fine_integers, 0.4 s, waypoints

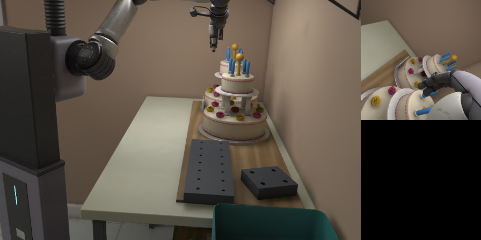R 383 -422 368, 3 -1 -100, 88 47 2, 71, tips 12 -2 104, 20 81 105, 5 81 105, -8 34 55. Base. Camera -799 -1044 547, 80 51 -32, 54 -84 3
38284,-42237,36830,15979,26747,131,7090,1218,-249,10423,1973,8103,10512,501,8099,10529,-828,3377,5522,0,0,0

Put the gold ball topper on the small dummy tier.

36668,-41828,36801,15992,26831,95,7046,1225,-238,10426,1962,8041,10491,496,8119,10529,-826,3377,5532,-3,6,0
